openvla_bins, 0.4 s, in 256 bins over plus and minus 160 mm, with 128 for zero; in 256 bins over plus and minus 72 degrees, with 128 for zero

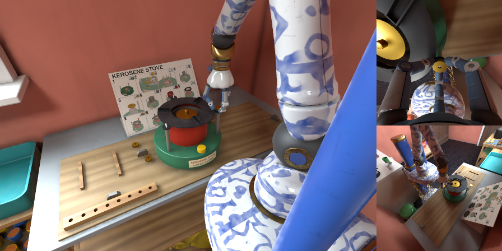R 113 -68 744, 3 82 57, 97 12 -22, 23, tips 0 -19 145, 17 10 146, -16 10 145. Base. Camera 1366, -3 -81 -58

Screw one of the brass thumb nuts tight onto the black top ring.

128 128 129 130 193 174 39 128 121 131 136 136 133 120 132 131 128 128 128
